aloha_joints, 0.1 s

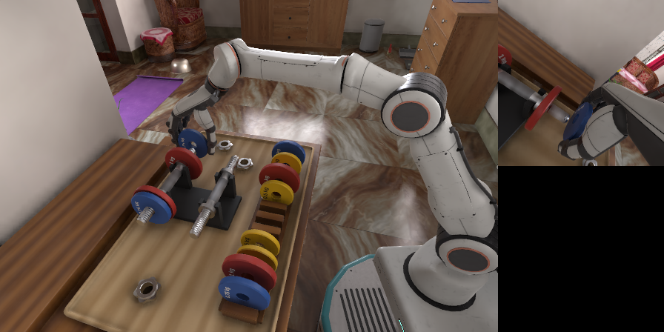R joints 31 28 64 -6 62 -34, 717 -339 85, -1 1 -100, 95 -31 -1, 96, tips 38 15 178, 31 127 178, 6 138 178, -18 139 173, -40 139 150. Torso joints 221. Base. Camera 543 379 596, 2 -76 -65, -100 1 -4
[0.549, 0.494, 1.113, -0.105, 1.077, -0.590, 0.71, 0.038, 0.015, 0.178, 0.031, 0.127, 0.178, 0.006, 0.138, 0.178, -0.018, 0.139, 0.173, -0.040, 0.139, 0.150, 0.221, 0.000, 0.000, 0.000]

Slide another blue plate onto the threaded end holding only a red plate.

[0.546, 0.483, 1.144, -0.090, 1.043, -0.582, 0.60, 0.038, 0.035, 0.177, 0.031, 0.108, 0.178, 0.006, 0.138, 0.178, -0.018, 0.139, 0.173, -0.039, 0.140, 0.150, 0.222, 0.000, 0.000, 0.000]
